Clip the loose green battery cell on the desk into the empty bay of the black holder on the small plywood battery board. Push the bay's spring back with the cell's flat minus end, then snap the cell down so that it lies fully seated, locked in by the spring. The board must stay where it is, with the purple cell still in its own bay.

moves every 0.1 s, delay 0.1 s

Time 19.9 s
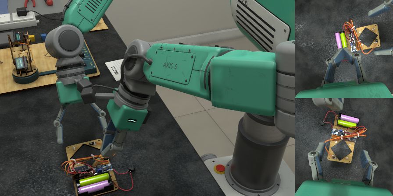C536 R459634401517587453406500467090e497549486 L476628381460591486466500594000e544549325

R500487505 L503489501499500500540
R500495502 L501496501500500499540
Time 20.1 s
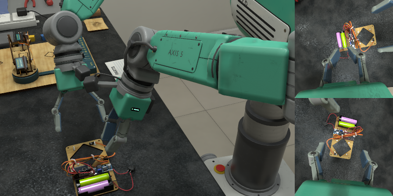C536 R458629402517587453406500467089e497544488 L477623381460590486466499594037e546547324

L501499502500500499529
hold
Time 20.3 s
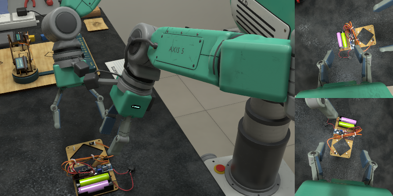C536 R458628403517587453406501466089e497544489 L477622381460591486466500594064e546547324

hold
hold
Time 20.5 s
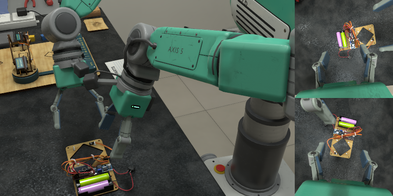C536 R458628403517587453406501466090e497544489 L477623381461591486466500594080e546547325

hold
hold
R501499502 L502498501
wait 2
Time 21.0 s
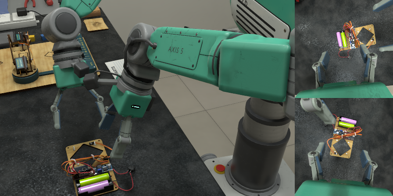C536 R458628403517587453406501466089e497544489 L477622381461591486466500594080e546547324

R501498502
hold
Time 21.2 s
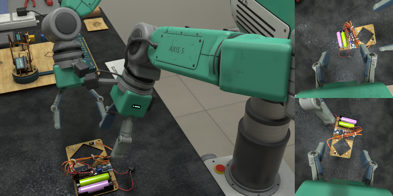C536 R458628403517587453406501466090e497544489 L477622381461591486466500594080e546547324

hold
hold
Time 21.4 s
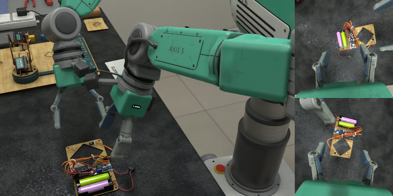C536 R458628403517587453406501466090e497544489 L477622381461591486466500594080e546547324

hold
hold
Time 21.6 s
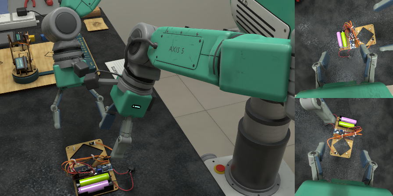C536 R458628403517587453406501466089e497544489 L477622381461591486466500594080e546547324

hold
